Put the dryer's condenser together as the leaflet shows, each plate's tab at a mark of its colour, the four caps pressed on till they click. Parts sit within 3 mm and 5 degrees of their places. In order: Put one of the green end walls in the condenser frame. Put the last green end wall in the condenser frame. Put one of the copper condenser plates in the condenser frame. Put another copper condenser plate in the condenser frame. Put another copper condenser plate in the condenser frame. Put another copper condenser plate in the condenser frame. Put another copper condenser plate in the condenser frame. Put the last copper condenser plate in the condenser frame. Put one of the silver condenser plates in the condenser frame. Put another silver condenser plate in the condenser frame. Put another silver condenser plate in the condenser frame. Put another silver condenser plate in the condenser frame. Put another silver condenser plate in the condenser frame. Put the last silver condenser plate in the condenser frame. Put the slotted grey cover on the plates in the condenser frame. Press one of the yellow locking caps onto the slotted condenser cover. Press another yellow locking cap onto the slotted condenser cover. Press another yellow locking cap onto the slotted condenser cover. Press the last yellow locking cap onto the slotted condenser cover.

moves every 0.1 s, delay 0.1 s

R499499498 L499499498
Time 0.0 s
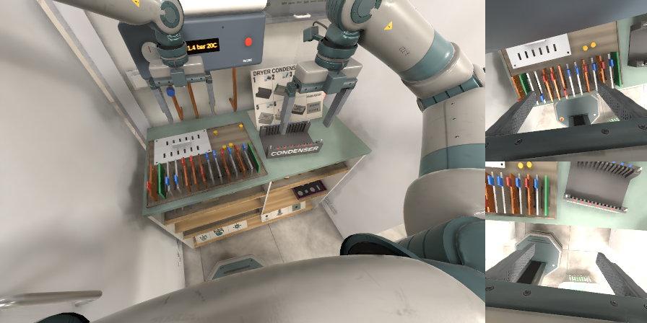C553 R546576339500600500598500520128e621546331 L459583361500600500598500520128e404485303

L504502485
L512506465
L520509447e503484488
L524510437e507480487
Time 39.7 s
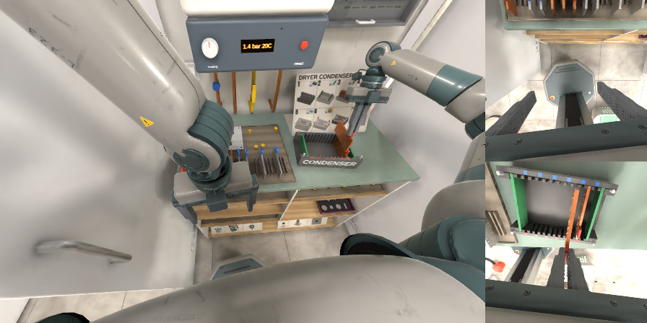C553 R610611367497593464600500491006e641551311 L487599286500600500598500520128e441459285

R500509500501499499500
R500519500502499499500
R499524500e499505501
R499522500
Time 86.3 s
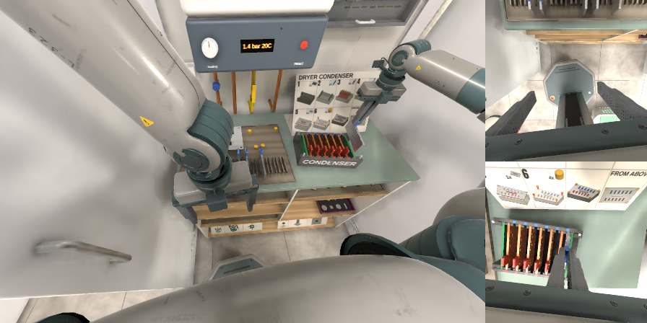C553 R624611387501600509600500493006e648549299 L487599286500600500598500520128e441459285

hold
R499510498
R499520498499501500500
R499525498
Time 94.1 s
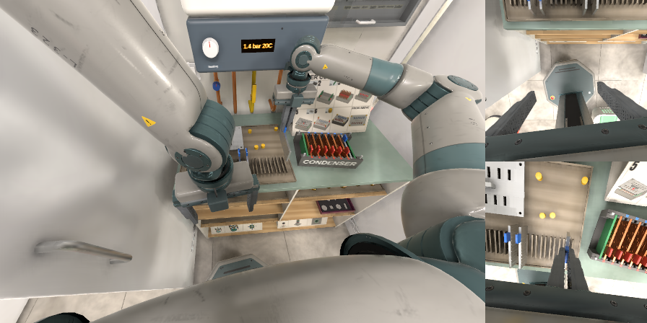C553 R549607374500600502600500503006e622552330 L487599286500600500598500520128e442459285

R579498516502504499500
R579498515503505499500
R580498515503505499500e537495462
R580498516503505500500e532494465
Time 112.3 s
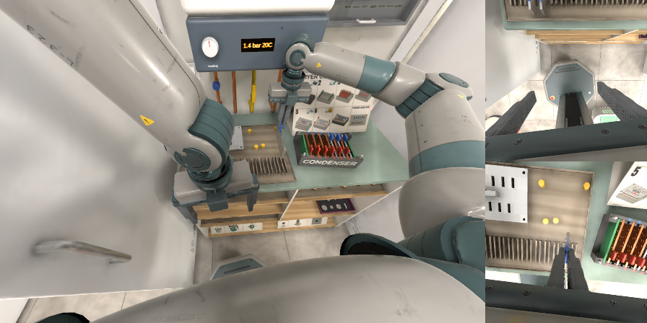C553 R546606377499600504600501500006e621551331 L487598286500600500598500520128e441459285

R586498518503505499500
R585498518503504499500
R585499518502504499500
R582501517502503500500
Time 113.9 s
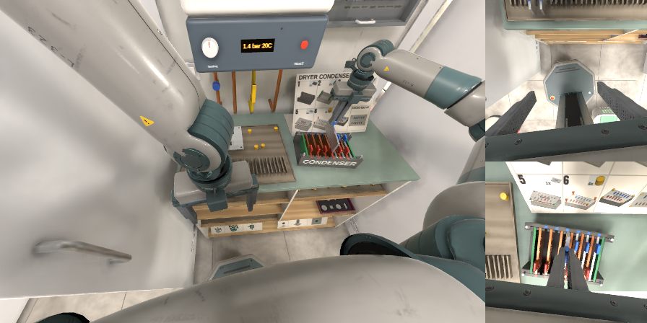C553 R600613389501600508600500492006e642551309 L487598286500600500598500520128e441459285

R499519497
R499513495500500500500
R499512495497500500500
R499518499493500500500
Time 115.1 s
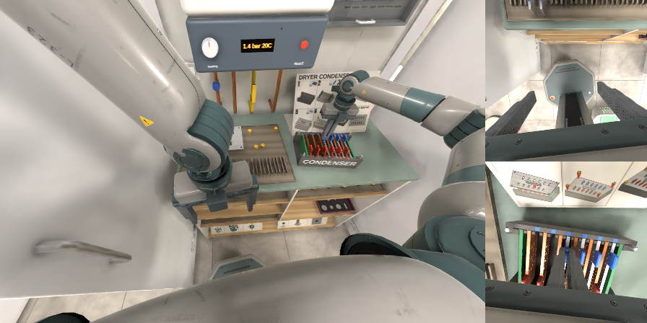C553 R600636389500600500600500492006e638559313 L487598286500600500598500520128e441459285

hold
R499499499500500500518
hold
hold
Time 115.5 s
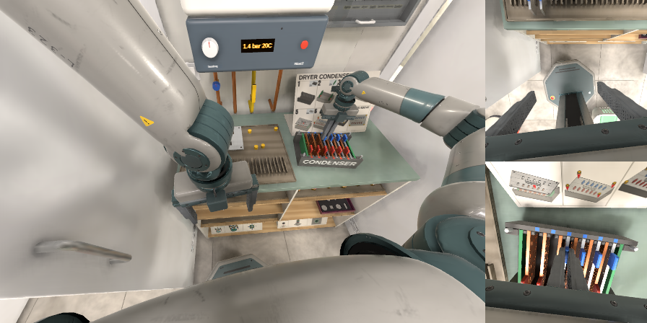C553 R600636389500600500600500492024e638559313 L487598286500600500598500520128e441459285

hold
R500496499
R499480499
R495464497
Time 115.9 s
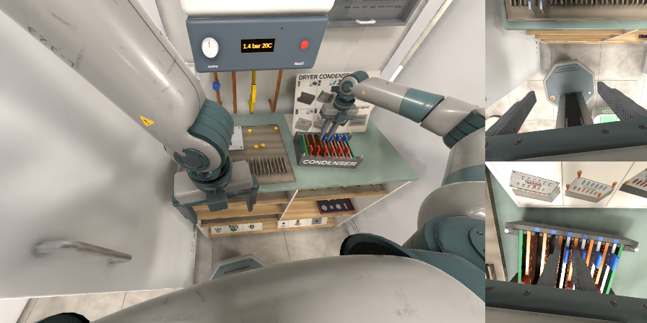C553 R600636389500600500600500492024e638559313 L487598286500600500598500520128e441459285

R477461491
R457468484499499500500
R438481477498498500500e485497517
R427490474e479499523
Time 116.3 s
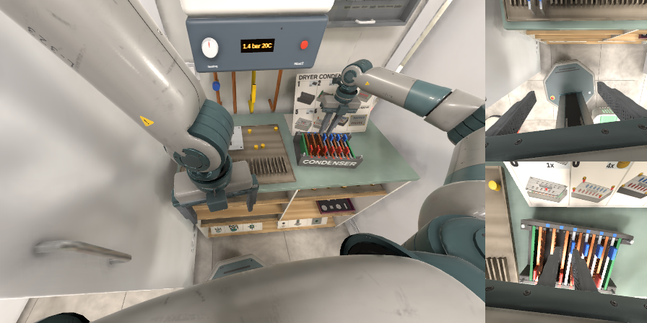C553 R592625386500600500600500492024e637556316 L487598286500600500598500520128e441459285

R423496472497498500500
R422498471497497500500
R421498470497497500500
R421499470497497501500
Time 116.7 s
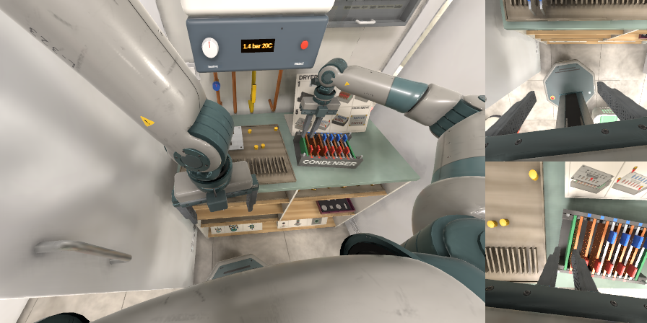C553 R570624379501600498600499495024e631557322 L487599286500600500598500520128e442459285

R421499470497497501500
R421499471497497501500
R421498471497497500500
R421498471497497500500e443506532
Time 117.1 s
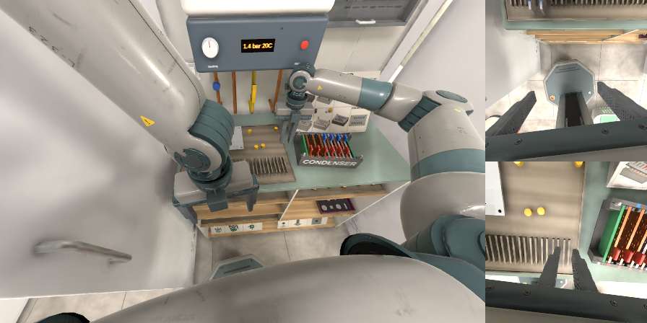C553 R541624369500600494600500499024e613561336 L487598286500600500598500520128e442459285

R421498471497497500500e440505530
R421499470497497501500
R421499470497497501500
R421498471497497501500
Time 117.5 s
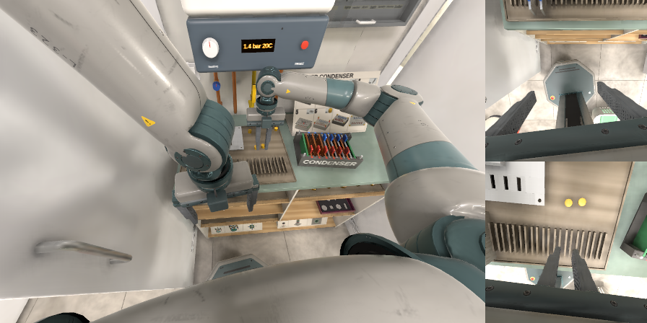C553 R515624361501600491600499502024e593562346 L487599286500600500598500520128e442459285

R421498471
R421498471498498500500
R421499471498498500500
R424501472498498500500
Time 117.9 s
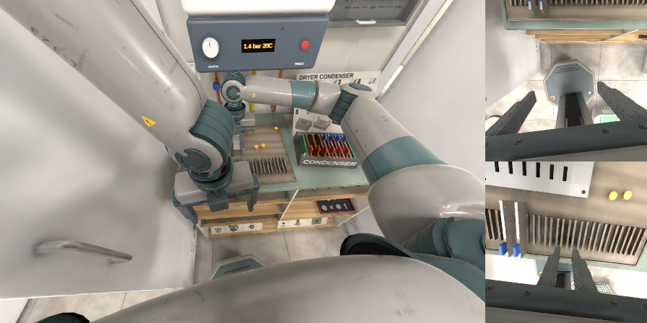C553 R489623352501599488600500505024e568564351 L487599286500600500598500520128e442459285

R433509475
R447515479499499501500
R466514486500499501500
hold
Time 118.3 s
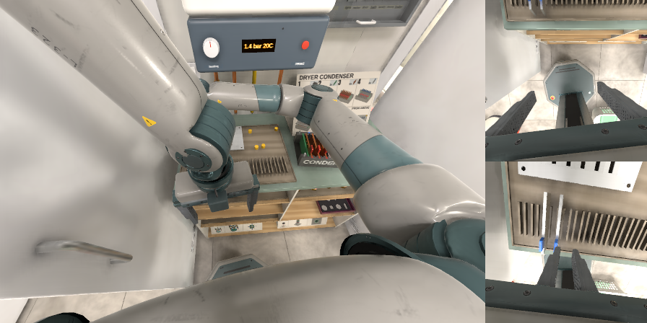C553 R468627345502599486600499506024e550567351 L487599286500600500598500520128e443459285

hold
hold
hold
hold
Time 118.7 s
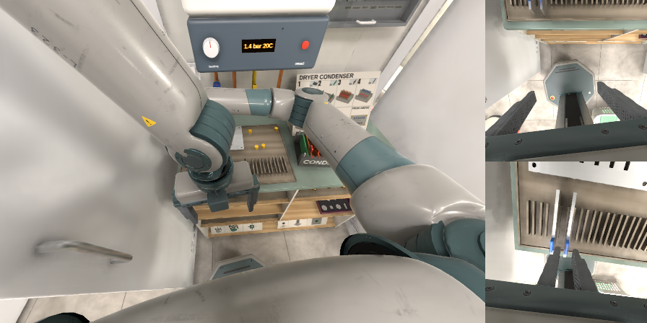C553 R465628344501599486600500507024e548567351 L487599286500600500598500520128e443459285

hold
hold
R501499500
hold
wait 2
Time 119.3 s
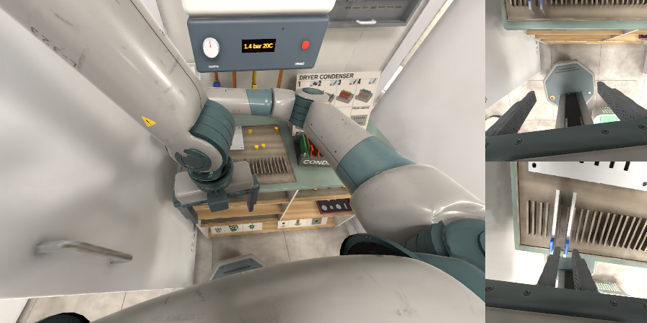C553 R465628344501599486600500507024e549567351 L487599286500600500598500520128e443459285

R500509499
R500518499
R500523498
R500520499
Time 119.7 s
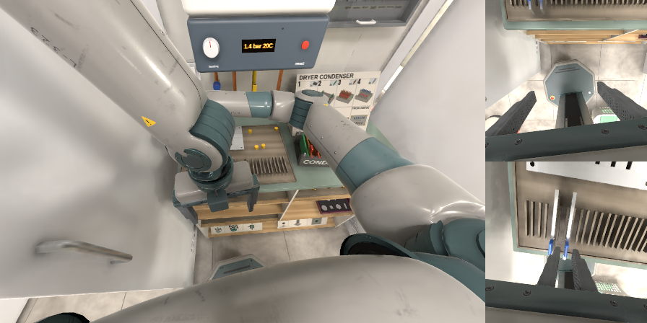C553 R465633344501599486600500507024e549570351 L487599286500600500598500520128e443459285

R500512499
R500506499
hold
hold
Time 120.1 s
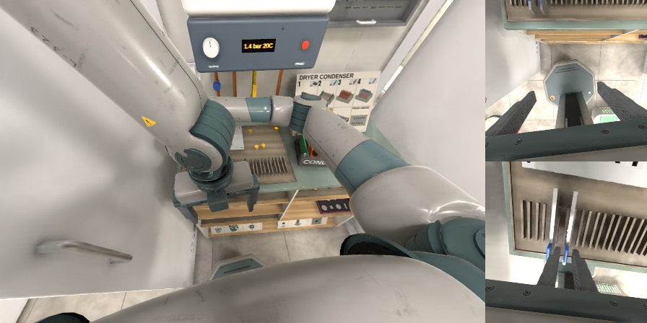C553 R465636344501599486600500507024e549572350 L487599286500600500598500520128e443459285

R500499499500500500476
hold
hold
hold
hold
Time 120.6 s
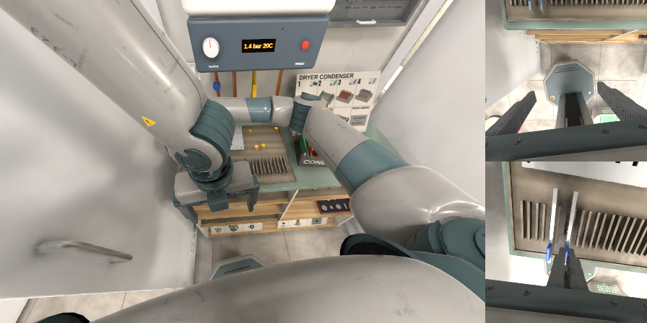C553 R465636344501599486600500507006e549572350 L487599286500600500598500520128e443459285

hold
R500483499
R500466499
R500444499
R502432499500501500500
R515433500500507500500
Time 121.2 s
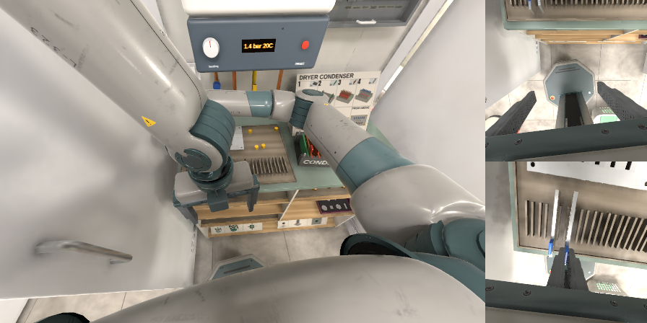C553 R465627344501599486600500507006e549567351 L487599285500600500598500520128e443459285

R530442502499516499500e531461506
R545462504499528500500e552466504 Le498502503
R554479507498538500500e566478500
R556492508498545500500e569490496
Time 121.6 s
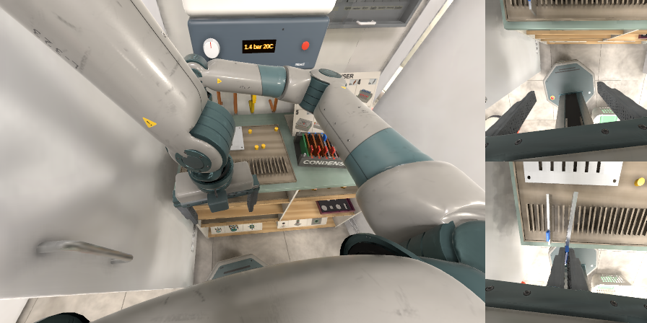C553 R475608346498599487599500486006e563553353 L487599286500600500598500520128e443459285

R555497510498548500500 Le496502502
R552498512498549500500
R550498513499549500500
R550499514499550500500
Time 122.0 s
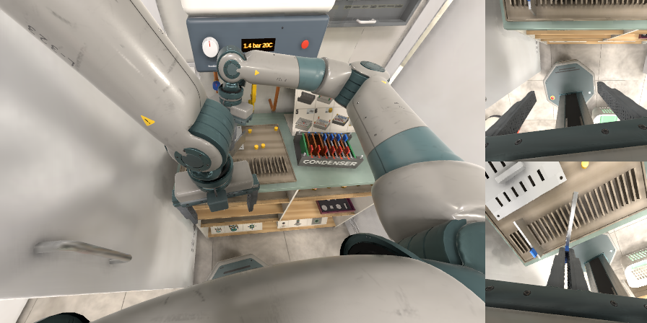C553 R493606349490599488577500436006e586551349 L487598286500600500598500520128e442459285

R551499515499550501500
R552499517499549501500
R553499518500549501500e557507473
R554499519500549500500
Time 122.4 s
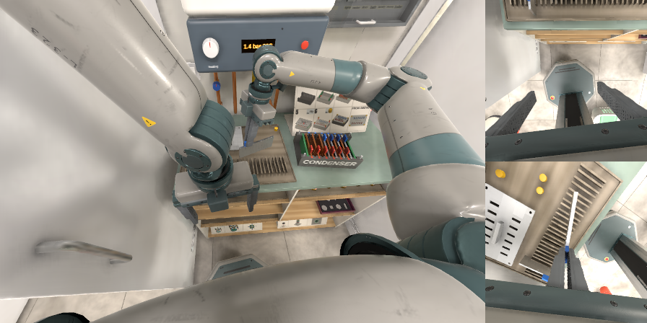C553 R510606354483598494531500405006e606552341 L487599286500600500598500520128e442459285

R556499519500549500500
R559498520500549500500
R561498521500549501500
R563498522501549501500
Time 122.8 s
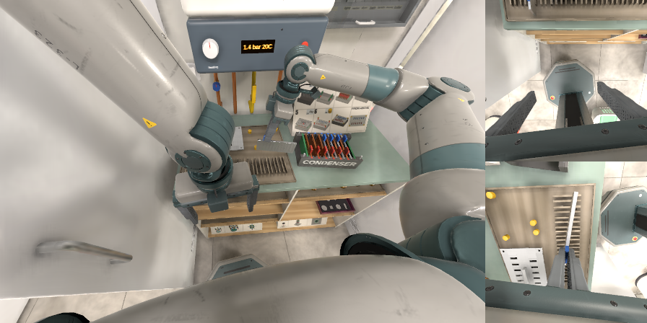C553 R529607361482598504475500403006e622553330 L487599286500600500598500520128e443459285

R566498524501549501500
R569498525501550500500
R571498527501550500500
R573499529501549500500
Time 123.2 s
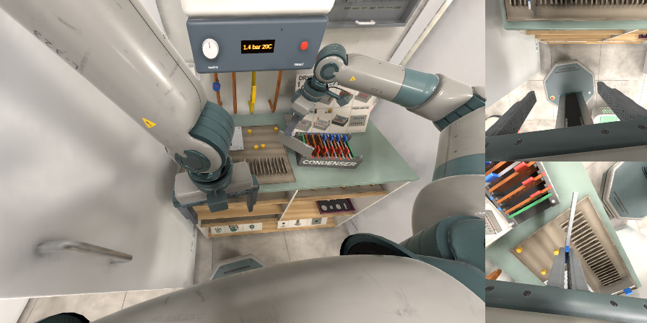C553 R551606369486598514427499432006e635552318 L487599286500600500598500520128e442459285

R575499533502549500500e523495473
R575500536502548499500e519493478
R573502538502545499500e512495485
R563509535501534499500
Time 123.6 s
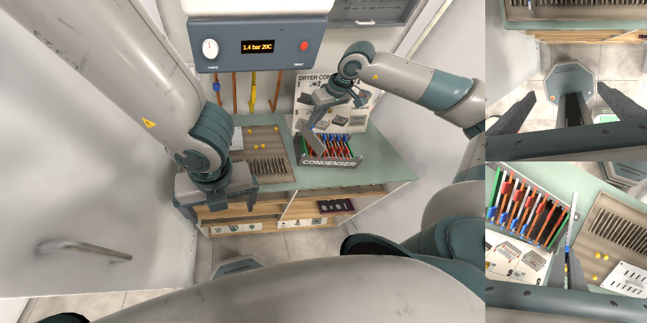C553 R576606380495598520402499481006e642550309 L487599286500600500598500520128e441459285

R549515530501522499500
R530514519501511499500
R515508509501505499500
R504502502
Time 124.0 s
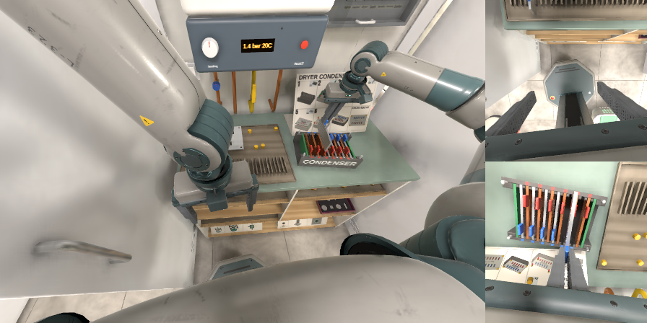C553 R592611389501598521400500507006e643551308 L487598286500600500598500520128e441459285

hold
hold
hold
hold
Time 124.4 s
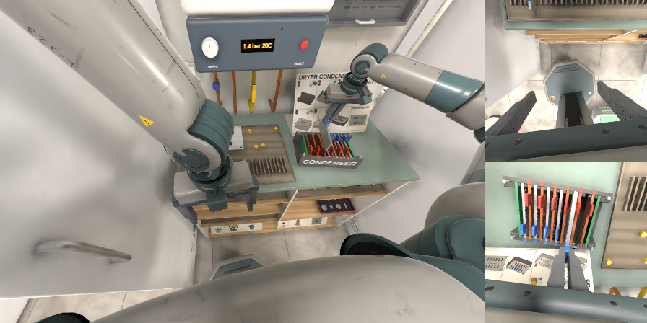C553 R593611389502598522400500508006e643551308 L487598286500600500598500520128e441459285

hold
R498498499
hold
hold
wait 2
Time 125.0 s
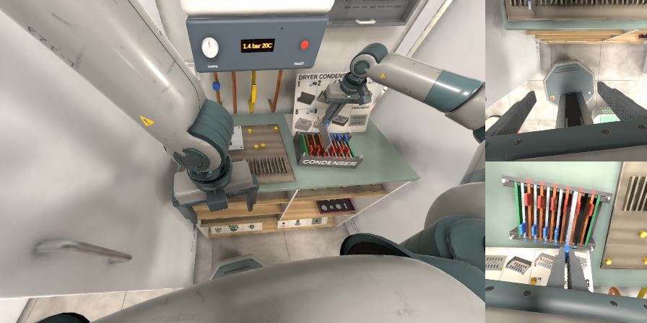C553 R592611389502598522400500508006e643551308 L487598286500600500598500520128e441459285

R499509498
R499519498
R499524498
R499522498
R499516496
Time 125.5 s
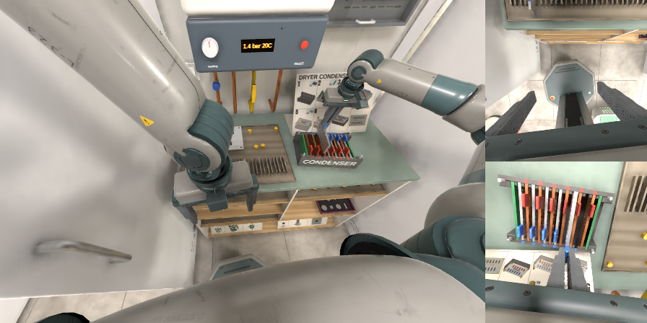C553 R592616389502598522400500508006e643553308 L487598286500600500598500520128e441459285

R499512495499500500500
R499515497496500500500
R499522501493500501500
R499531502493500501500
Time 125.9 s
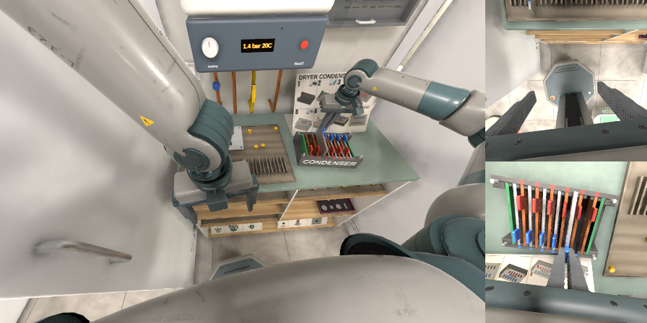C553 R592621389502598521400500508006e643554308 L487598286500600500598500520128e441459285

R499536501
R499531500498500500500
R499523499
hold
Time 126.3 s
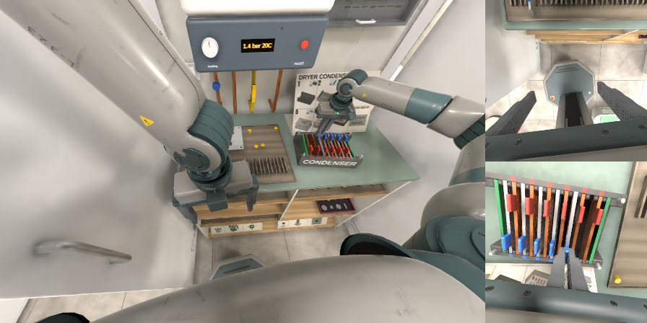C553 R592632389501599514400499508006e641558310 L487598286500600500598500520128e441459285

R499505498
hold
hold
R499499499
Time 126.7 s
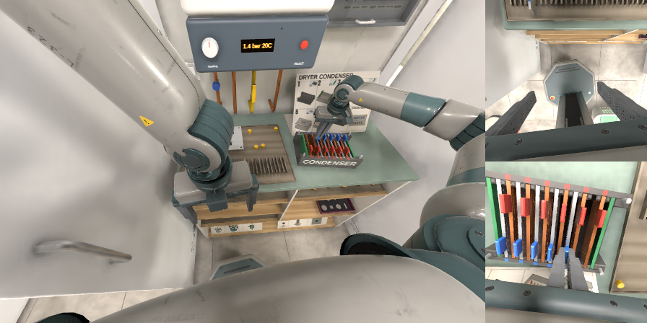C553 R592636390501599514400500508006e640559311 L487598286500600500598500520128e441459285

hold
R499499499500500500518
hold
hold
hold
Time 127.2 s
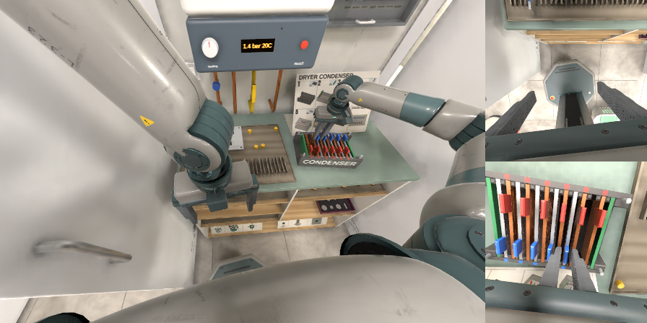C553 R592636390501599514400500508024e640559311 L487598286500600500598500520128e441459285

R499489498
R499471498
R488461492
R469463480498499500500
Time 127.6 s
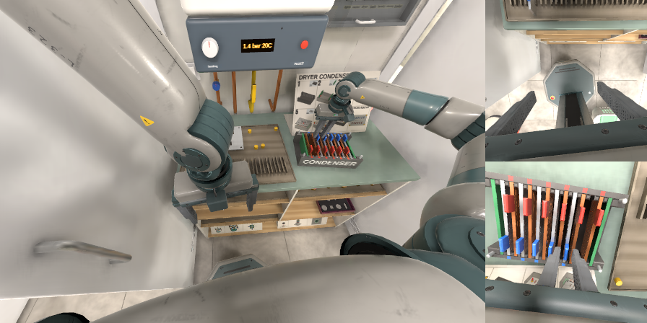C553 R591630389501599514400500508024e640557311 L487598286500600500598500520128e441459285

R449475469496499500500e489495514
R436487461495498500500e482499521
R429494458494498500500e477501526
R427498455493497500500
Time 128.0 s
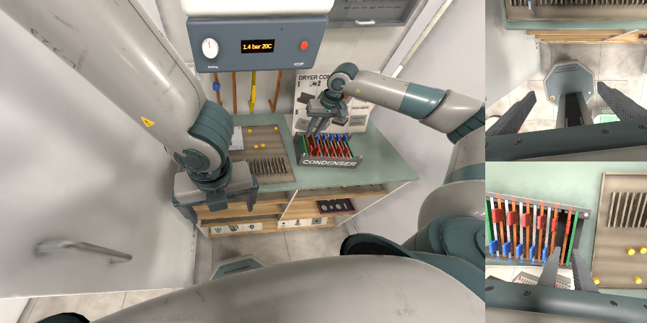C553 R576624380501599511400500507024e638557314 L487599286500600500598500520128e442459285

R426498456492497500500
R425498457492497500500
R424499458491497500500
R423499460491497500500
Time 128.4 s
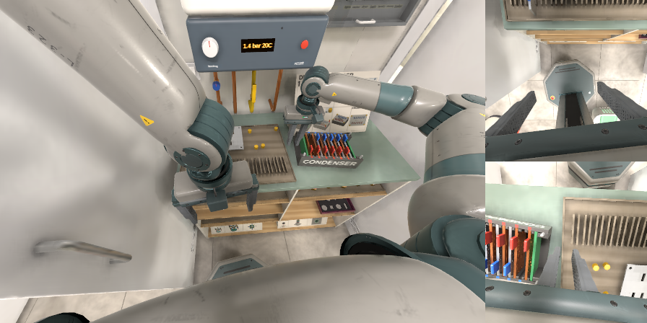C553 R551623367500600503400500504024e628558325 L487598286500600500598500520128e441459285

R422499462491497500500e442509538
R421499465491497500500e436508537
R421498468491497500500e433507534
R420498470491497500500
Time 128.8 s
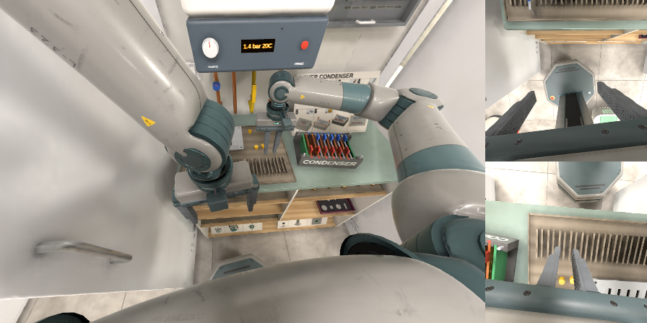C553 R522624354501600491400501500024e604562341 L487599286500600500598500520128e442459285

R418498474492498500500
R417498477492497500500
R417498480493497500500
R417498483493497500500
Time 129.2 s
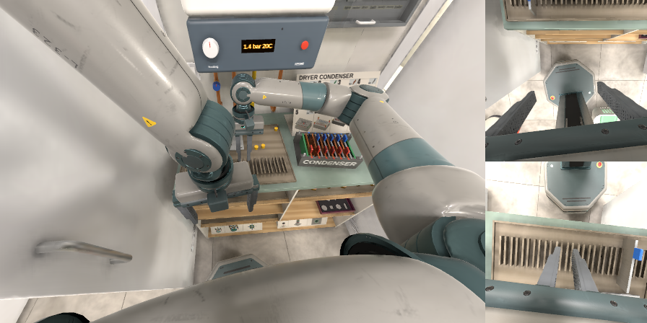C553 R495623347502598482400501496024e578565350 L487599286500600500598500520128e443459285

R416499486494498500500
R416499488494498501500
R423504491495498501500
R435513493
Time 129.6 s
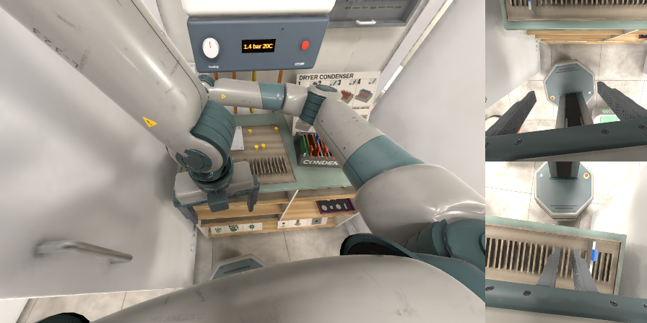C553 R468624344502597474400501494024e550566351 L487599286500600500598500520128e443459285

R454516495498500501500
R474512497
hold
hold
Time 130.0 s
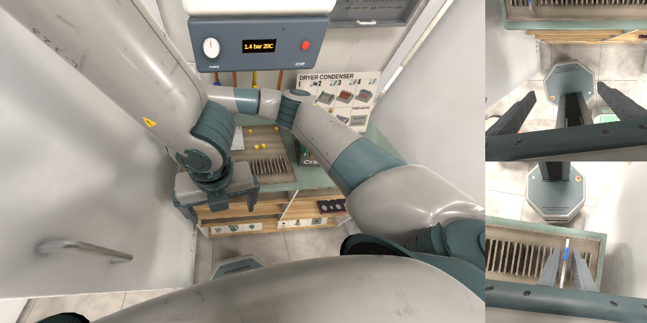C553 R457628343502596472400500493024e539568350 L487599285500600500598500520128e443459285

hold
hold
hold
hold
hold
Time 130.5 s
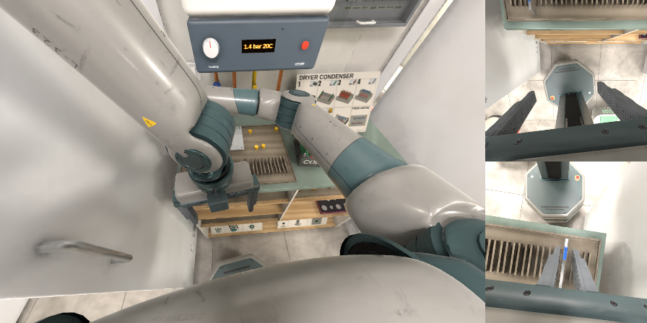C553 R456628343502596472400500494024e539568350 L487599286500600500598500520128e443459285

R501500499
hold
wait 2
R500508500501499499500
R500517500
